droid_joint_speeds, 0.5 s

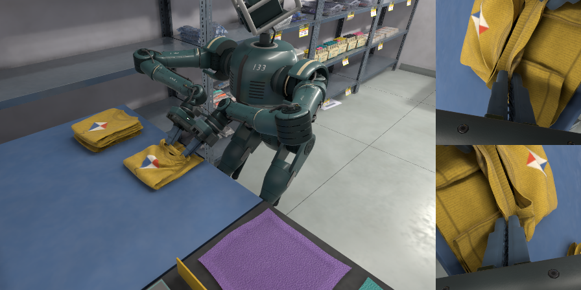R joints 93 33 -106 134 28 -83 27, 443 -61 839, 78 15 -60, 62 -18 76, 3. L joints 96 28 -108 132 -150 84 31, 444 39 841, 78 -15 -60, -62 -18 -76, 4. Torso joints 247. Base. Camera 905 697 1416, -56 -61 -56, -73 68 0

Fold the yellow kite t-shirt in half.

[0.00, -0.01, 0.00, 0.00, -0.01, -0.02, 0.01, 1.00, -0.01, -0.01, 0.00, 0.01, -0.02, 0.02, 0.02, 1.00, 0.000, 0.000, 0.000, 0.000]
